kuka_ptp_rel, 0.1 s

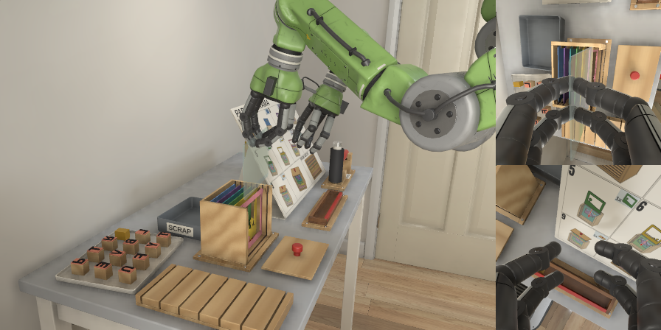R joints 18 -10 15 120 70 -136 102, 450 -236 180, 37 21 -91, 49 -87 0, 34, tips 18 -25 147, 18 25 147, -18 25 147, -18 -25 147. L joints -28 -21 67 78 128 134 157, 473 6 240, 29 -10 -95, -96 -2 -29, 0, tips 19 0 142, 18 -9 147, -18 -9 147, -18 2 143. Torso joints 804. Base. Camera 189 748 427, 37 -88 -29, -92 -39 1

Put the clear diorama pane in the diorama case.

R: GRIP(34.4)
L: PTP_REL {A1 0.18, A2 -0.20, A3 -1.01, A4 0.65, A5 0.96, A6 -1.04, A7 0.18}
